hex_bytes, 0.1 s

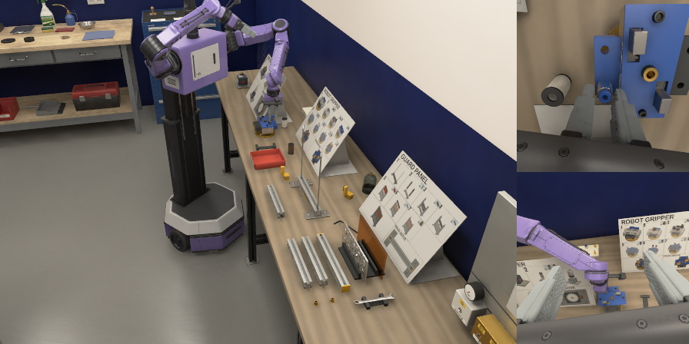R -49 578 2099, 79 57 23, 28 0 -96, 94. L 62 1054 2185, 0 100 0, -100 0 -2, 24. Base. Camera 1138, -1 54 84, 100 2 0

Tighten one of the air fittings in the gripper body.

8008008008008008000008048208007FD7FE544BFD800800800
